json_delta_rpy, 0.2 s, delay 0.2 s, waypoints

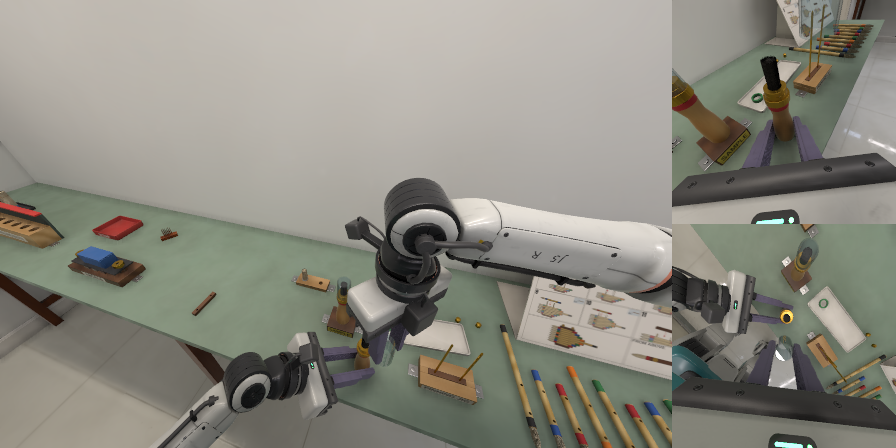R 343 -22 193, 0 -1 -100, 66 -75 1, 32. L 379 9 24, 48 -68 -55, -82 -57 -1, 34. Base. Camera 154 19 575, 78 18 -60, 22 -97 0

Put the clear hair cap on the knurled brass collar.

{"right": {"position": {"x": 34.5, "y": 28.4, "z": -10.0}, "rotation": {"roll": 0.1, "pitch": 0.0, "yaw": 0.1}, "grip": 0.23}, "left": {"position": {"x": 0.0, "y": -0.4, "z": -1.9}, "rotation": {"roll": 0.0, "pitch": 0.3, "yaw": 0.2}, "grip": 0.19}, "base": {"forward": -0.3, "left": 0.0, "turn_left": 0.0}}
